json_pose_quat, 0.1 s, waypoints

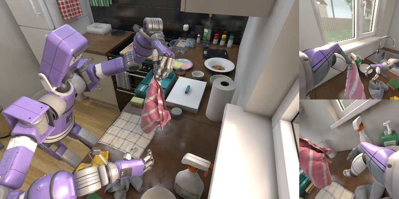R 565 -177 167, 0 88 -47, 100 0 0, 36, tips 15 21 124, 21 72 125, 4 72 125, -12 73 121. L 583 12 400, -8 -60 -80, -84 46 -27, 0, tips 14 -41 124, 21 -49 125, 5 -50 126, -13 -47 121. Base. Camera 723 -506 754, -24 71 -66, 96 29 -5
{"right": {"position": [0.565, -0.177, 0.167], "rotation": [0.362, -0.606, -0.607, -0.366], "gripper": 0.036, "thumb": [0.015, 0.021, 0.124], "index": [0.021, 0.072, 0.125], "middle": [0.004, 0.072, 0.125], "ring": [-0.012, 0.073, 0.121]}, "left": {"position": [0.583, 0.012, 0.400], "rotation": [0.185, 0.447, -0.835, 0.260], "gripper": 0.000, "thumb": [0.014, -0.041, 0.124], "index": [0.021, -0.049, 0.125], "middle": [0.005, -0.050, 0.126], "ring": [-0.013, -0.047, 0.121]}, "base": [0.000, 0.000, 0.000]}

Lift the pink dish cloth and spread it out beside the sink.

{"right": {"position": [0.561, -0.181, 0.171], "gripper": 0.037, "index": [0.021, 0.073, 0.125], "middle": [0.004, 0.073, 0.125], "ring": [-0.013, 0.072, 0.122]}, "left": {"position": [0.576, 0.011, 0.399], "rotation": [0.173, 0.394, -0.867, 0.251], "thumb": [0.021, -0.080, 0.102], "index": [0.018, -0.025, 0.112], "middle": [0.005, -0.037, 0.119]}}
